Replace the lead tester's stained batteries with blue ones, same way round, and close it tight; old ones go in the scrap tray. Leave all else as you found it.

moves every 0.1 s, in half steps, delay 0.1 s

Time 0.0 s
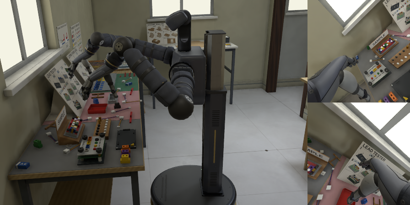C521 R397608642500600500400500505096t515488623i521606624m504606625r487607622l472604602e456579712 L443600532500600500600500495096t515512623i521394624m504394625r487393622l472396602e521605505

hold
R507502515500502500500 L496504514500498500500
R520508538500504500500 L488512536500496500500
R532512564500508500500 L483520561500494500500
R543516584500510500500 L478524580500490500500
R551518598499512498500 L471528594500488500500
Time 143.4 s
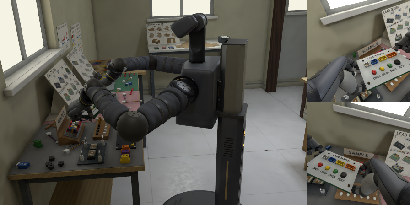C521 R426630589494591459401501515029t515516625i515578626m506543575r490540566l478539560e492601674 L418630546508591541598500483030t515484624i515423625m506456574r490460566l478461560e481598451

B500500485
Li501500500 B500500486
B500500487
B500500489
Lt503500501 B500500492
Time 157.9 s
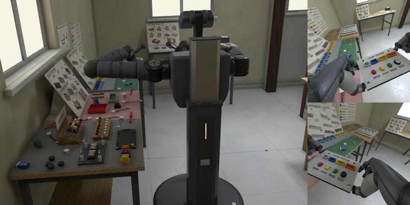C521 R514630746460591487472501596029t515516624i515578625m506543575r490540566l478539560e621601720 L472631734541591511527499404030t515484624i515422625m506456574r490460566l478461560e414598636

hold
hold
Lt503501500 B500500500
Rt503500501 B502500500
B503500500
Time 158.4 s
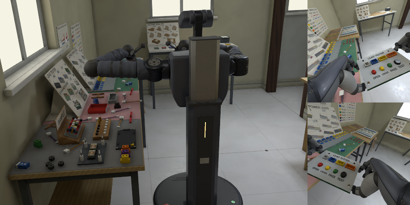C521 R514630747460591488472500596029t515516624i515577626m506543575r490540566l478539560e620601724 L472630735541591511527500404030t515484625i515422625m506456574r490460566l478461560e414598640

Ri501501500 B503500500
Rt503500500 B504500500
B504500500
B505500500
B506500500
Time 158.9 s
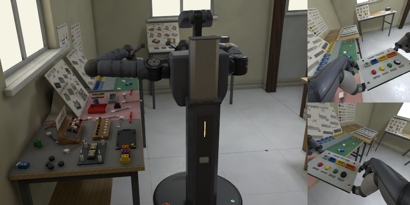C521 R514630750460591488472501596029t515516625i515578625m506543575r490540566l478539560e620601726 L472630738541591511527500404030t515484624i515422625m506456574r490460566l478461560e414598642

B506500500
Lt502500500 B506500500
B507500500
B508500500
B508500500
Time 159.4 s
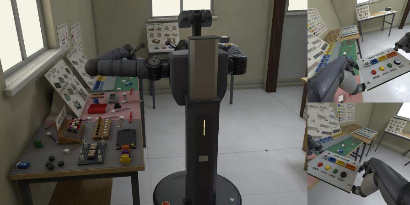C521 R514630753460591488472500596029t515516625i515578625m506543575r490540566l478539560e620601729 L472630741541591511527500404030t515484624i515422625m506456574r490460566l478461560e413598645

Rt502500499i501500500 B508500500
B509500500
B509500500
B509500500
B510500500
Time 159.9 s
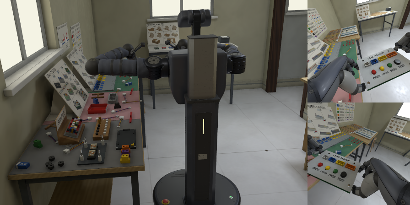C521 R513630758460591488472501596029t515516624i515578625m506543575r490540566l478539560e620601734 L471630746541591511527499404030t515484624i515422625m506456574r490460566l478461560e413598650

B510500500
Rt503500501 B510500500
Li501501499 B511500500
B511500500
Li501500500 B511500500
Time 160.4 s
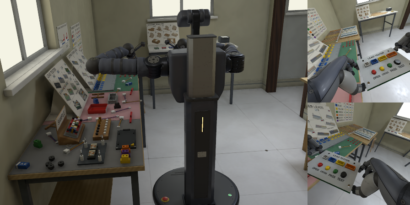C521 R513630764460591488472500596029t515516624i515578625m506543575r490540566l478539560e620601740 L471630752541591511527500404030t515484624i515423625m506456574r490460566l478461560e413598655

Rt503499500 Lt503501500 B511500500
B511500500
B511500500
B511500500
B510500500
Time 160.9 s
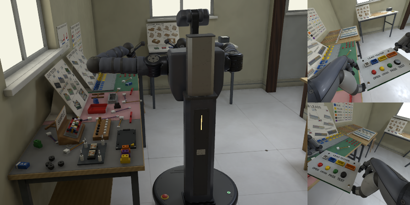C521 R513630769460591488472501596030t515516624i515578625m506543575r490540566l478539560e619601746 L471630757541591511527500404030t515484624i515423625m506456574r490460566l478461560e412598662

B510500500
B511500500
Rt503500500 B511500500
B510500500
Lt502500501 B510500500
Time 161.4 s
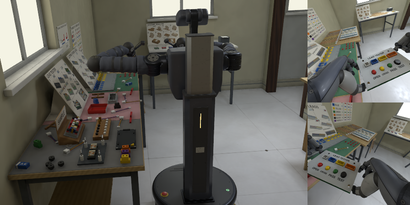C521 R512630776460591488472501596029t515516624i515578625m506543575r490540566l478539560e619601752 L470630764541591511527499404030t515484624i515423625m506456574r490460566l478461560e412598667

Rt503500501 B510500500
Li501499501 B509500500
B509500500
B509500500
Li501500500 B508500500
